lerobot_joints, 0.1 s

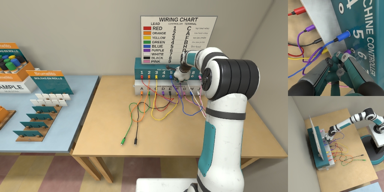R joints 5 32 85 0 41 72, 753 -55 971, 37 -3 -93, 21 -97 11, 14, tips 0 25 106, 5 -4 147, 3 8 147, 4 -11 125, 24 9 79. Torso joints 608. Base. Head 0 45. Camera 23 187 1557, 71 0 -71, 0 -100 0
{"j1.pos": 4.7, "j2.pos": 32.3, "j3.pos": 84.6, "j4.pos": 0.2, "j5.pos": 40.9, "j6.pos": 71.8, "grip.pos": 9, "thumb_x.pos": 0.0, "thumb_y.pos": 24.7, "thumb_z.pos": 105.9, "index_x.pos": 5.2, "index_y.pos": -4.3, "index_z.pos": 146.8, "middle_x.pos": 3.1, "middle_y.pos": 8.1, "middle_z.pos": 147.4, "ring_x.pos": 4.4, "ring_y.pos": -10.6, "ring_z.pos": 124.6, "little_x.pos": 23.5, "little_y.pos": 9.5, "little_z.pos": 78.7, "t1.pos": 608.4, "forward.pos": 0.0, "left.pos": 0.0, "turn_left.pos": 0.0, "pan.pos": 0.1, "tilt.pos": 45.0}

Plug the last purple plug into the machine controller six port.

{"j1.pos": 4.7, "j2.pos": 31.7, "j3.pos": 85.5, "j4.pos": 0.2, "j5.pos": 40.5, "j6.pos": 71.9, "grip.pos": 13, "thumb_x.pos": 0.0, "thumb_y.pos": 27.6, "thumb_z.pos": 99.9, "index_x.pos": 8.6, "index_y.pos": 5.5, "index_z.pos": 146.8, "middle_x.pos": 5.7, "middle_y.pos": -2.0, "middle_z.pos": 144.4, "ring_x.pos": 12.0, "ring_y.pos": -16.9, "ring_z.pos": 112.7, "little_x.pos": 21.1, "little_y.pos": 6.9, "little_z.pos": 91.7, "t1.pos": 608.4, "forward.pos": 0.0, "left.pos": 0.0, "turn_left.pos": 0.0, "pan.pos": 0.0, "tilt.pos": 45.0}
